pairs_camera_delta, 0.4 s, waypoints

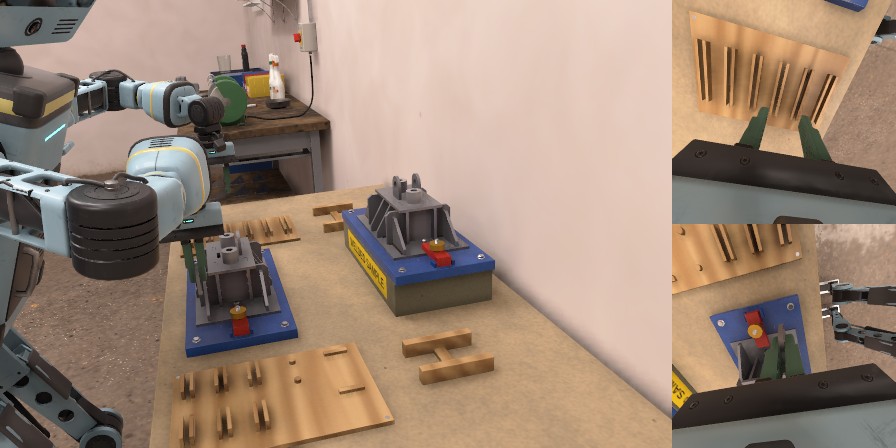R -243 88 1017, 7 94 33, -97 14 -19, 6. L -315 -91 1538, 7 94 33, -97 14 -21, 43. Base. Camera 536, -7 -94 -33

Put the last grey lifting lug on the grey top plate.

R: position x=-3 y=-77 z=+111 rotation rx=+0.2 ry=+0.0 rz=-0.1 grip=-6 | L: position x=+0 y=+0 z=+0 rotation rx=-0.1 ry=+0.0 rz=+0.0
